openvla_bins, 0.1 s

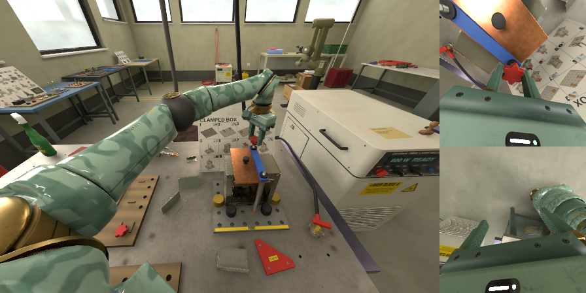R 506 402 63, -1 80 60, -85 31 -43, 110. L 142 -28 585, -1 80 61, -53 -51 67, 39. Base. Head 33 37. Camera 611, 0 -80 -60

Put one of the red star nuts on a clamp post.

128 128 128 128 128 128 255 128 129 129 128 128 128 71 128 128 128 128 128
